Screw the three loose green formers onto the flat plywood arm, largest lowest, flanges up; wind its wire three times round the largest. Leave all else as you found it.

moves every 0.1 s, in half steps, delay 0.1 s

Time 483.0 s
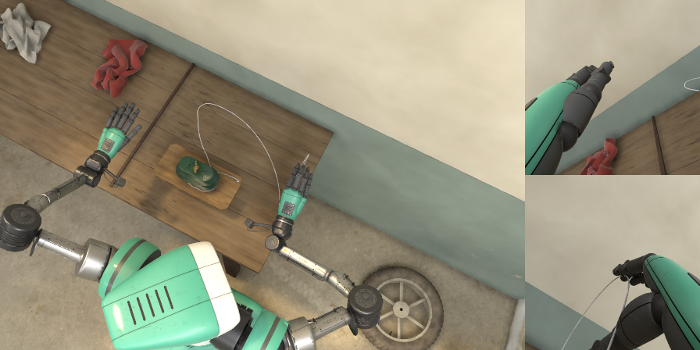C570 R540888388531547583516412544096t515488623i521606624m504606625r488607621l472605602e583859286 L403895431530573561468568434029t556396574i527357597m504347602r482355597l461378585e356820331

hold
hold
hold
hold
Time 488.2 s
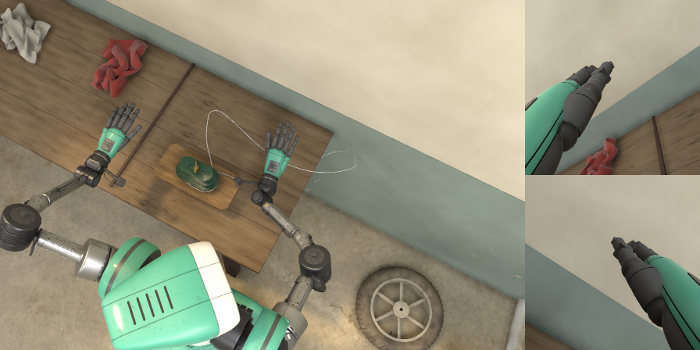C570 R529913432531547582517412544030t555604575i526643597m504654602r482645598l460623585e553875317 L403895431530573561468568434029t556396574i527357597m504347602r482355597l461378585e356820331

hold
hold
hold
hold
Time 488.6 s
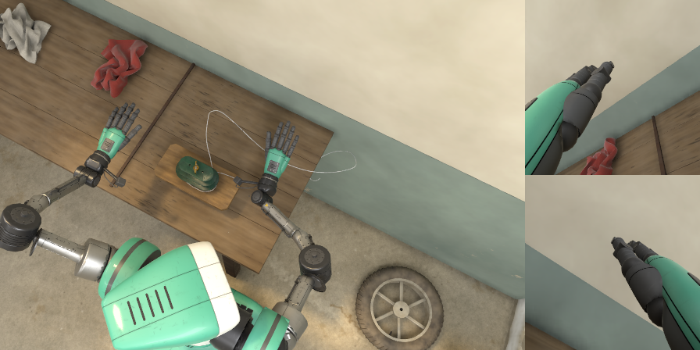C570 R529913432531547582517412544030t555604575i526643597m504654602r482645598l460623585e553875317 L403895431530573561468568434029t556396574i527357597m504347602r482355597l461378585e356820331

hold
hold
R495480491
R491458484
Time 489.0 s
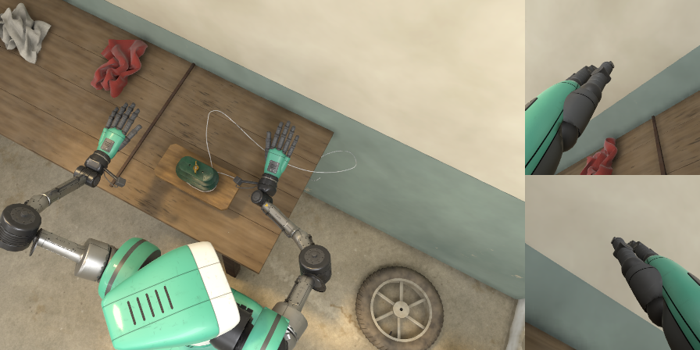C570 R529913432531547582517412545030t555604575i526643597m504654602r482645598l460623585e553874317 L403895431530573561468568434029t556396574i527357597m504347602r482355597l461378585e356820331

R489434472
R491422463e541458486
R501422446e551454474
R510428433e558458460
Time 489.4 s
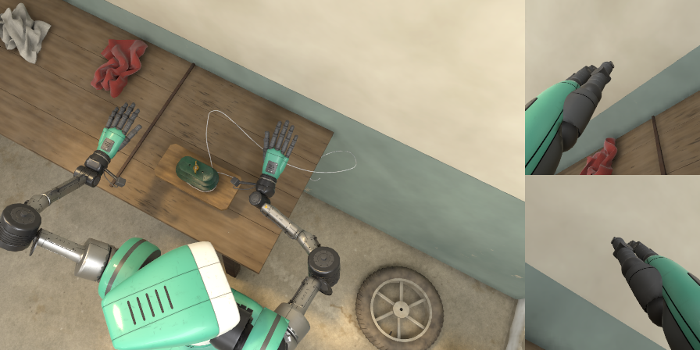C570 R527898425531547583516412544030t555604575i526643597m504654602r482645598l460623585e562866313 L403895431530573561468568434029t556396574i527357597m504347602r482355597l461378585e356820331

R523436424e563464447
R530444418e562466440
R534452414e558470433
R534450414e553468430
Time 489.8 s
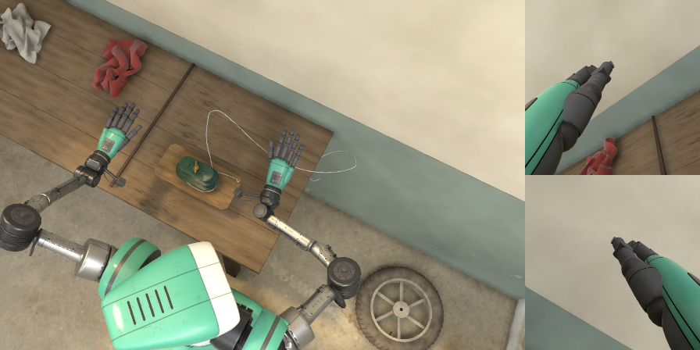C570 R532886409531547583516412544030t555604575i526643597m504654602r482645598l460623585e575859300 L403895431530573561468568434029t556396574i527357597m504347602r482355597l461378585e356820331

R534452417e547470427
R531456420
R529458430
R524466442
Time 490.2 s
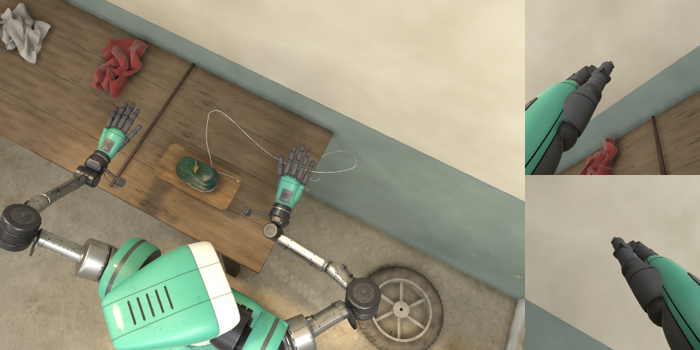C570 R539875391531547583516412544030t555604575i526643597m504654602r482645598l460623585e584854284 L403895431530573561468568435029t556396574i527357597m504347602r482355597l461378585e356820331

R518474457
R512482468
R507490483
hold
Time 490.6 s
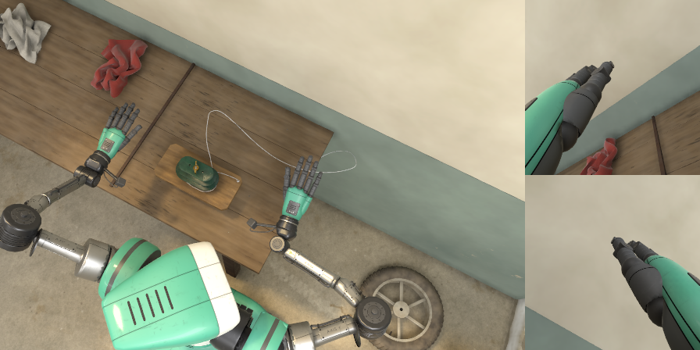C570 R542870383531547583516412544030t555604575i526643597m504654602r482645598l460623585e587853276 L403895431530573561468568435029t556396574i527357597m504347602r482355597l461378585e356820331

hold
hold
hold
hold
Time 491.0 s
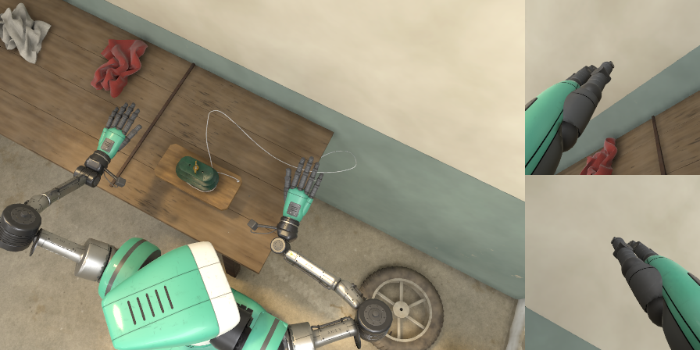C570 R542870383531547583516412544030t555604575i526643597m504654602r482645598l460623585e587852276 L403895431530573561468568434029t556396574i527357597m504347602r482355597l461378585e356820331

hold
hold
hold
hold
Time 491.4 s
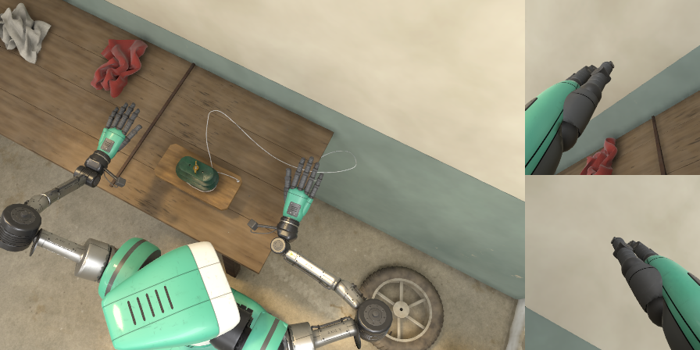C570 R542870383531547583516412544030t555604575i526643597m504654602r482645598l460623585e587853276 L403895431530573561468568434029t556396574i527357597m504347602r482355597l461378585e356820331

done
